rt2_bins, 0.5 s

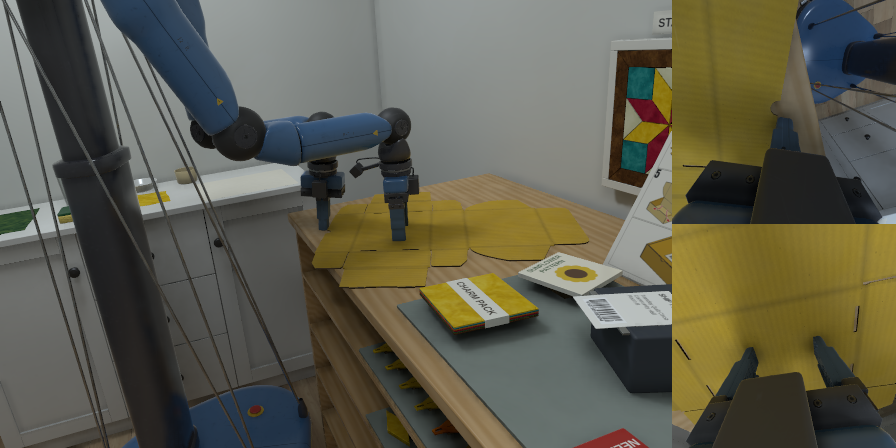R 514 -37 15, 1 0 -100, -22 -97 0, 80. L 347 50 13, -9 2 -100, -97 22 10, 0. Base. Camera 373 -1106 419, 0 94 -33, 99 -4 -10

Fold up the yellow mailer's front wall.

0 128 128 128 128 128 128 38 132 127 148 119 91 129 255 128 128 128
